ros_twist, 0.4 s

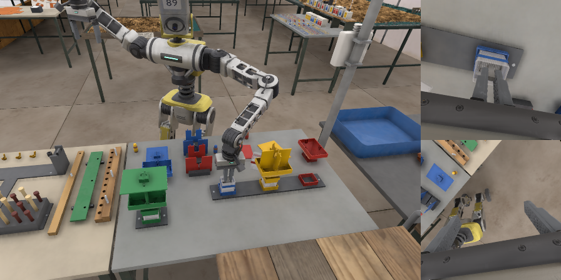R 301 -300 1317, 0 0 -100, 0 -100 0, 110. L 444 431 889, 0 0 -100, 53 -85 0, 11. Base. Camera 1152 621 1651, -74 -29 -61, -38 92 3

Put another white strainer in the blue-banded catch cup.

right_twist: {linear: {x: 0.000, y: 0.000, z: 0.000}, angular: {x: 0.00, y: 0.00, z: 0.00}}
right_gripper: {position: 0.110}
left_twist: {linear: {x: 0.001, y: 0.002, z: -0.045}, angular: {x: 0.00, y: 0.00, z: 0.00}}
left_gripper: {position: 0.008}
cmd_vel: {linear: {x: 0.000, y: 0.000}, angular: {z: 0.000}}
